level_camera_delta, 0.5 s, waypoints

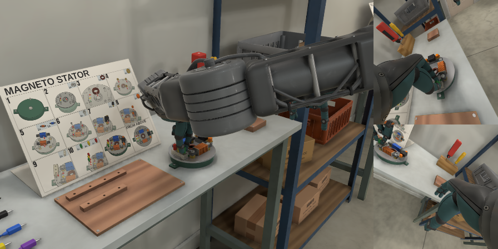R 360 421 969, 0 100 0, -64 0 77, 86, tips 15 -4 125, 24 97 125, 6 98 125, -10 40 66. L -5 474 893, 1 100 -6, -46 -5 -89, 0, tips 15 -36 123, 16 -55 125, 6 -44 67, -10 -41 59. Base. Camera 529, 0 41 91, 100 -1 0

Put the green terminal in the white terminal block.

R500500500500500500499t500500500i501500500m500500500r500500500 L500510499500500500500t504475489i505526487m500500497r500499497 B500500500
